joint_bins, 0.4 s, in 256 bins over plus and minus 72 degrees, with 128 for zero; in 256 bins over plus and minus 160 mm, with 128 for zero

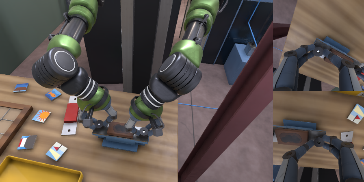R joints 7 3 84 40 -91 83, 477 -200 78, 0 0 -100, -2 -100 0, 20, tips 0 -20 145, 12 19 146, -12 17 146. L joints -27 15 68 35 -61 117, 511 -60 77, -1 1 -100, 19 -98 -1, 20, tips 0 20 145, 12 -17 146, -12 -17 147. Torso joints 841. Base. Camera 788 -119 558, -68 7 -73, 7 100 4

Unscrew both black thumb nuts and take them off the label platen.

124 136 118 115 104 89 11 128 128 128 128 128 128 128 128 128 121 124 133 90 145 195 10 128 128 128 128 128 128 128 128 128 128 128 128 128
